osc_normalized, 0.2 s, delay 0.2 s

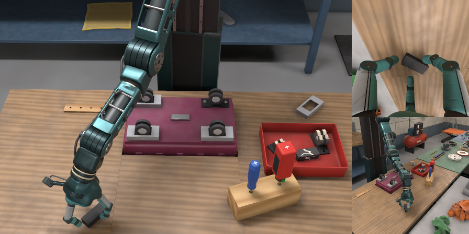R 596 -180 43, 0 0 -100, -85 53 1, 60, tips 0 -38 153, 34 20 153, -33 19 153. Base. Camera 1216 163 1096, -69 -11 -72, -15 99 -1

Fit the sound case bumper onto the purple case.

[0.001, 0.001, -0.005, 0.000, 0.000, 0.000, 0.40, 0.000, 0.019, 0.000, -0.016, -0.009, -0.001, 0.017, -0.010, 0.000, 0.000, 0.000, 0.000]
